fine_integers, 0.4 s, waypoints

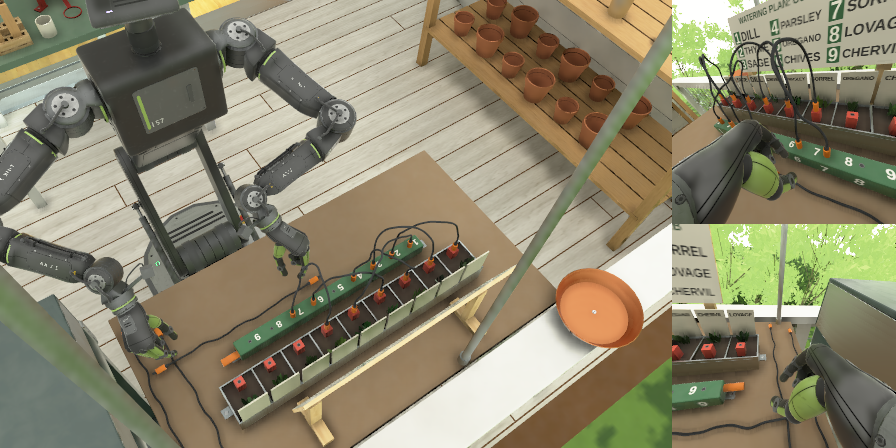R 551 -267 927, 26 45 -86, 90 -44 4, 12, tips 15 28 125, 15 66 126, 6 44 74, -10 40 66, -21 39 59. L 536 62 908, 32 -23 -92, -71 -70 -8, 12, tips 15 -28 124, 15 -66 126, 6 -43 72, -10 -40 66, -21 -40 59. Base. Camera 1132 -247 2206, -43 31 -85, 56 83 3
55078,-26727,92737,-23735,-14923,-6894,1238,1526,2772,12467,1540,6649,12552,643,4373,7437,-1003,4045,6571,-2125,3857,5940,53650,6239,90801,27546,-11864,6031,1207,1492,-2767,12439,1518,-6623,12559,644,-4324,7248,-984,-4009,6612,-2117,-3967,5894,0,0,0

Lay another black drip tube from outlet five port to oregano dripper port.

54434,-28692,91852,-24450,-15965,-5615,1173,1530,2781,12468,1515,6638,12549,630,4375,7417,-1007,4051,6562,-2093,3859,5938,52322,9385,90307,26464,-15473,4884,1197,1565,-2711,12422,1536,-6610,12544,644,-4326,7427,-985,-4010,6559,-2128,-3865,5962,1,-6,-1
